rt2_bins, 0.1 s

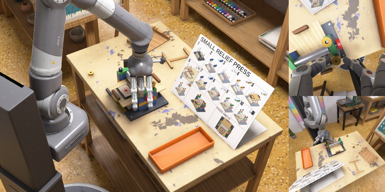R 435 -120 150, 0 0 -100, -76 -65 0, 35, tips 0 -30 176, 30 123 159, 0 28 178, -30 122 159. Base. Camera -530 -834 1305, 57 41 -71, 58 -81 0

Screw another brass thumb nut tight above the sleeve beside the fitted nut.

0 128 128 128 128 128 167 195 128 128 128 128 128 128 128 128 128 128 128 128 128 128 128
